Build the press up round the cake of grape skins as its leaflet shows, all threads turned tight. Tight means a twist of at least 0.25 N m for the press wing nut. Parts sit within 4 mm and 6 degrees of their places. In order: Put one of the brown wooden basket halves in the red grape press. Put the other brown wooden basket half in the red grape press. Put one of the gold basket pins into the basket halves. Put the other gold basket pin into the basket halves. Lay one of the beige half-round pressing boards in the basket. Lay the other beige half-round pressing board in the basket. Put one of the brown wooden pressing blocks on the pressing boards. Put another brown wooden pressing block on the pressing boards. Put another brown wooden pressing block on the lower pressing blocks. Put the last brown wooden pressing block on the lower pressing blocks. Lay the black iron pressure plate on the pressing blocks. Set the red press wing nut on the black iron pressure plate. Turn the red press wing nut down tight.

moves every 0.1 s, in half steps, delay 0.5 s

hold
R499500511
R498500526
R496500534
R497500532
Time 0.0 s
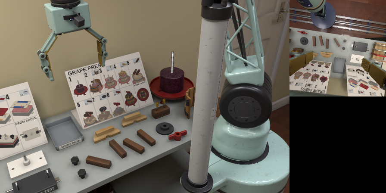C534 R438624471500600500415500447176e524466439

R500500522
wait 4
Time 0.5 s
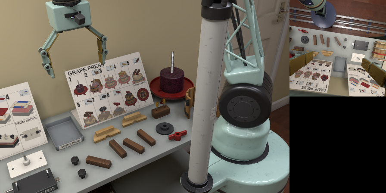C534 R437624477500600499415500447176e523467442

B500498500
B500493500
B500485500
B500477500
B499469500
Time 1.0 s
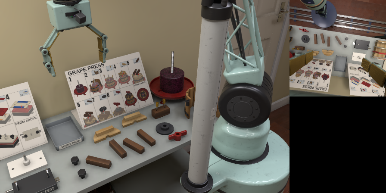C534 R438624479500600500415500447176e523467442

B499463500
B500457500
B500452500
B500447500
B499443499
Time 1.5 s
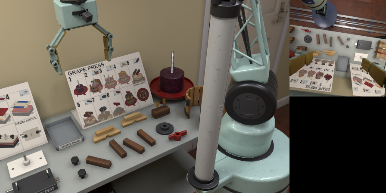C534 R446625483500600500415500447176e531467447

B499439499
B500437500
B499435500
B499434500
B500434500
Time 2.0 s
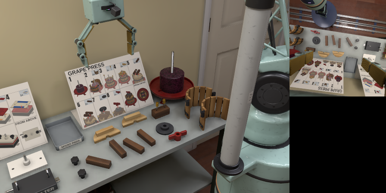C534 R469625498500600500415500448176e555467461

B500434500
B499436500
B499438500
R498500499 B500442499
B500446499
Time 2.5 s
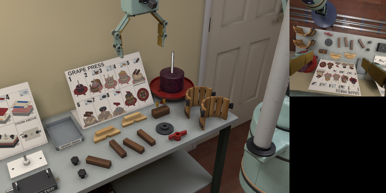C534 R500624517500600500415500448176e586467480

B499451500
B499456500
B500462500
B500469500
B500476500
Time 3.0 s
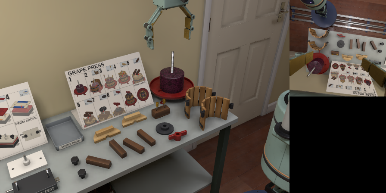C534 R529624534500600500415500448176e614467497

B500483500
B500490500
hold
hold
hold
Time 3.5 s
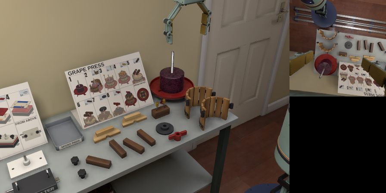C534 R545624544500600500415499448176e631467507

hold
hold
hold
R504514500500490500460
R512530499500480500460
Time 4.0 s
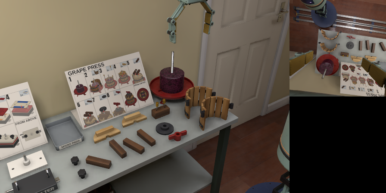C534 R547624545500600500415500448176e633467509

R522556500500464500460
R532576498500448500460
R536590500500440500460
R537592498502436501460
R538594496502436501460
R539594497500436500460
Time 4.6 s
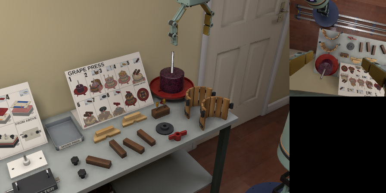C534 R549629545500600500421500438168e630468510

R538594499500436500460
R538592499502436501460
R539592497501436503460
R537592498500438500468
R534584499500442500500
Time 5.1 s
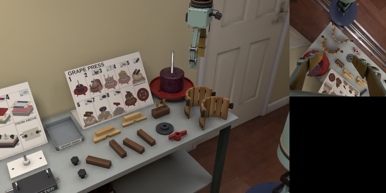C534 R559655545500600500470500405103e618474518

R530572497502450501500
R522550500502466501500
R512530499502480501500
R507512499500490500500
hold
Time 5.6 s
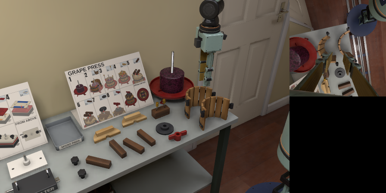C534 R569681544500600499531499405035e601486529

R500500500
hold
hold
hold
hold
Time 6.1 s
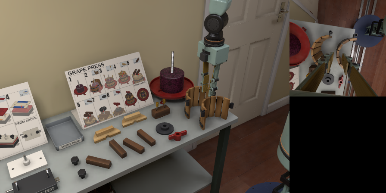C534 R574691544500600500553500415035e595491533

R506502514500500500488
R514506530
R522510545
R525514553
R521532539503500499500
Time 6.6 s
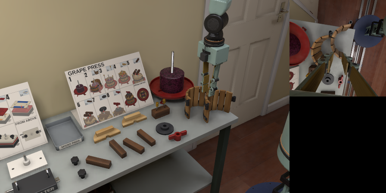C534 R574691544500600500553500415035e595491533

R511548519
R503544504
R504532497
R500528496500498500476
hold
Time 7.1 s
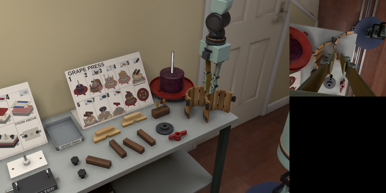C534 R579694554500600499553500415023e596494544

hold
hold
hold
hold
hold
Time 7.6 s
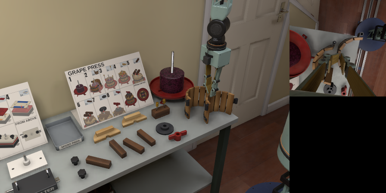C534 R580701555500600500554500416018e591500548

hold
hold
hold
R504502491500500500510
R508494484500500500503
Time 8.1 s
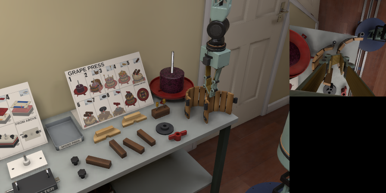C534 R579701556500600500554500416014e591500548

R511486479
R512480477
R510474480
R507466486
R500466496
R488474505498500499509
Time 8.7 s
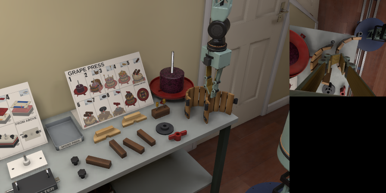C534 R581700553500600500554500416021e592498546

R466486523498498499500
R445496538498496499500
R428502549498494499500
R424504554500494500500
R430502550502494501500
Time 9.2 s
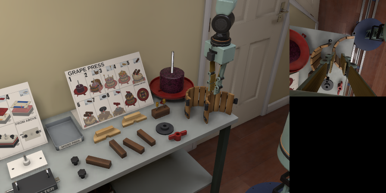C534 R581692551500600500554501416025e598491539

R440502544
R458502530503498504500
R475500519503498504500
R489500508
hold
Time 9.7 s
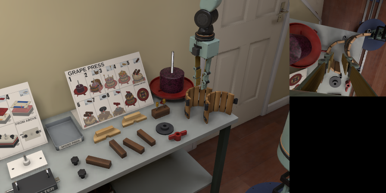C534 R563691563501600499558498419034e594495543

R500500500
hold
R500502500
R502510501
R502522501
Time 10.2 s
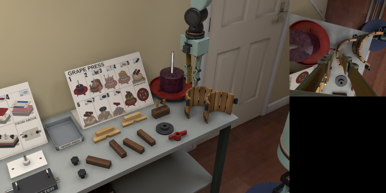C534 R557692568501600500559499419034e592497545

R502538501
R500546500
R500538500
R500522500
R500510500
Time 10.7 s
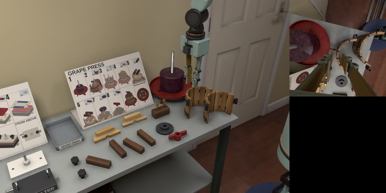C534 R557694568500600500559500419034e591498546

hold
hold
R500500500499500502466
hold
R500500500500500500500
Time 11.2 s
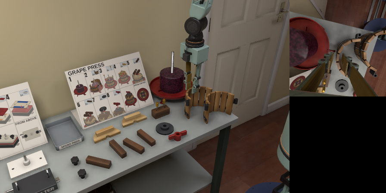C534 R557702568500600500559500419034e586505550

hold
hold
hold
hold
hold
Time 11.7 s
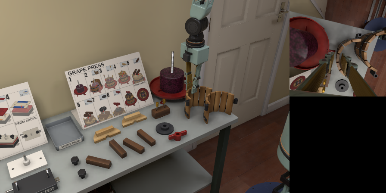C534 R557702568500600500559500419015e586505550

R500484500
R500464500
R502432501
R498408504
R490398515
R481400529
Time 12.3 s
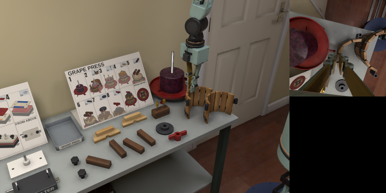C534 R557702568500600500559500419009e586504549

R474406543498502499500
R469410549500502500500
R466414555502502501500
R466412555502502501500
R466412555502504501500
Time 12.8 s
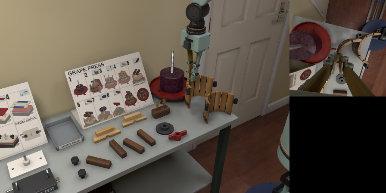C534 R556681570499600500559501419009e602489541

R466414555
R467414553
R466414555501502503500
R462420559
R458436566504502502500
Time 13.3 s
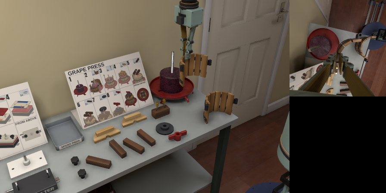C534 R548656584500600499557499418009e612483539

R454468573
R454504575502502501500
R458548566501504503500
R467578553
R474592543505502503500
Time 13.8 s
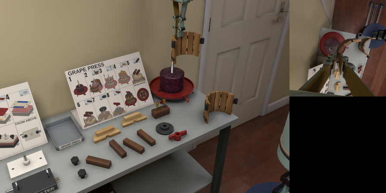C534 R538633600500600499556499417009e614482541

R477594538504502502500
R479590532
R484580528
R489556517
R493534510
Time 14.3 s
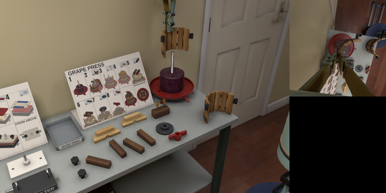C534 R528642617500600499554499416009e602495555

R496514503502502501500
hold
R501498498500500500500
hold
R501500498
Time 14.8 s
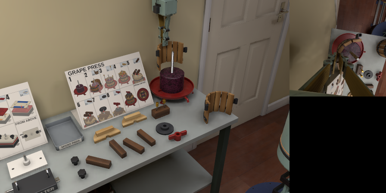C534 R523662624500600499553499415009e594507564

R501514498
R501532498498500499500
R501562498
R501584498
R500590500
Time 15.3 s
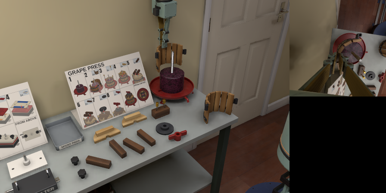C534 R523664625499600500553501415009e594507564

R503578499
R504560497
R504542493
R509520487
R510506485
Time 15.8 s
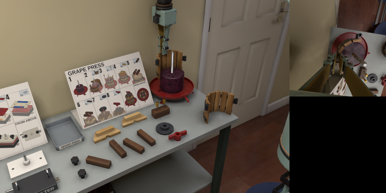C534 R523680624500600499553499415009e587516569

hold
R502500496
hold
hold
R500500500500500500520
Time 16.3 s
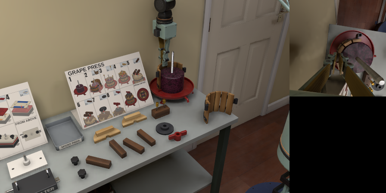C534 R524692623500600500553500415009e585520571

hold
hold
hold
hold
hold
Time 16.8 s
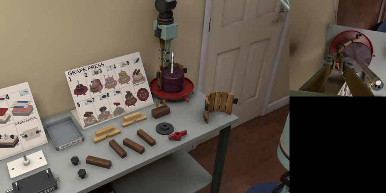C534 R525692622500600500552500415009e585520571

R500494500
R500480500
R501454498
R502428496
R505408494500500500505
R509402491
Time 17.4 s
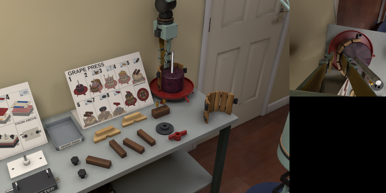C534 R525692622500600500553500415030e585519571

R515404483
R521412477
R532432462
R550458444497502496500
R561482432499504497500
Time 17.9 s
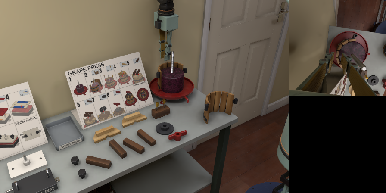C534 R525675621499600500553501415030e593507564

R568496427
R569510425496502498500
R565526427
R562540430496502496500
R561548432497504496500
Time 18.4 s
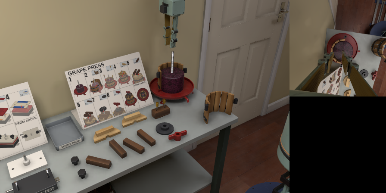C534 R535656610499600501552501414035e605492551

R560554434
R559554436
R559554436497502496500
R559552436
R557554435496502498500
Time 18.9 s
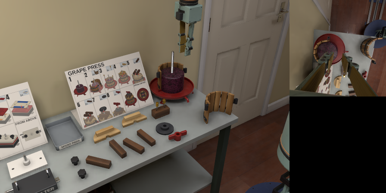C534 R552662590499600501550502413035e611485543

R557554435
R555550438498502499500
R550544444
R539534457
R525522472497502496500
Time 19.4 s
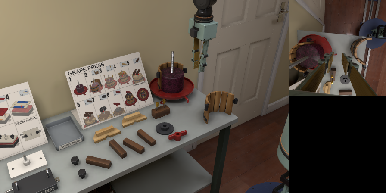C534 R568678572499600501548501412035e608486542

R514510485
R504504496
hold
hold
hold
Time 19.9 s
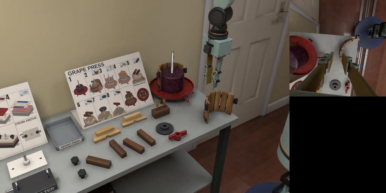C534 R581690557499600501547501412035e602490543

R500512500
R500524500
R499540502
R500548500
R500542500
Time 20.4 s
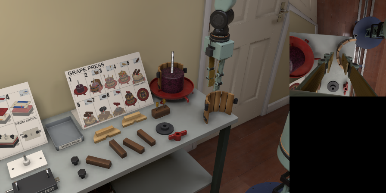C534 R583691556500600500546500411035e601490543

R500526500
R502510501
hold
hold
R500500500500500500466
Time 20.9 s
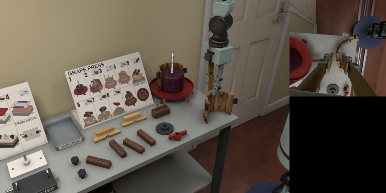C534 R582700556501600500546499411035e593499549

R500500500
hold
hold
hold
hold
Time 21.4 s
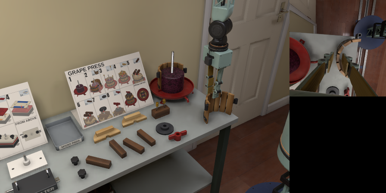C534 R583702557500600500546500411035e592500550

hold
hold
hold
hold
R499500497
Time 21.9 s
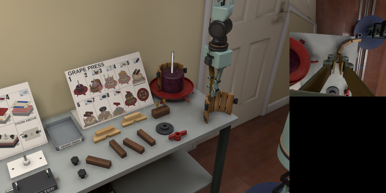C534 R583702557500600500546500411009e592500550

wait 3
R500486500
R497468501500502500500
R493444505500516500500
R486432511500534500500
R478434518500556500500
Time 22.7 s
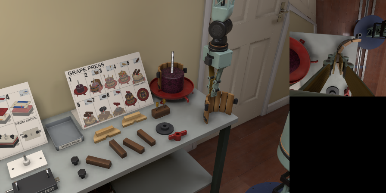C534 R582702556500600500546500411009e592500550

R471446521500570500500
R470452525500576500500
R470452525500578500500
R468450524501578503500
R468450524501576503500
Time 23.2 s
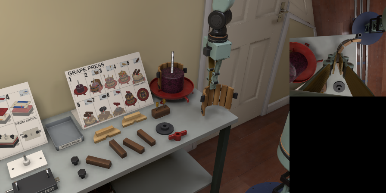C534 R580688558500600500521500402009e603489542

R468450524502578501500
R468452524500578500500
R467454526500578500500
R469456527501578503500
R468466524501578503500
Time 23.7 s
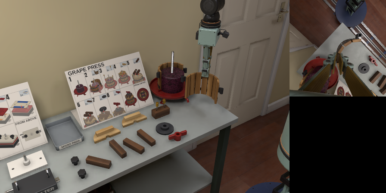C534 R571675565500600500449500414009e611483537

R469480522501578503500
R468492524500578500500
R468496524502578501500
R468498524501576503500
R469498522501578503500
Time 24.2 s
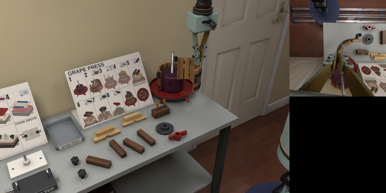C534 R562663572500600500403500474009e615480535

R470500525501576503500
R471504523501572503500
R475510519503562504500
R482530513503544504500
R489554508501526503500
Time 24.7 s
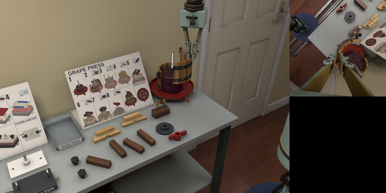C534 R554662579501600500412501548009e611483538

R496574504502512501500
R500582500
R501580498
R500570500
R500550500
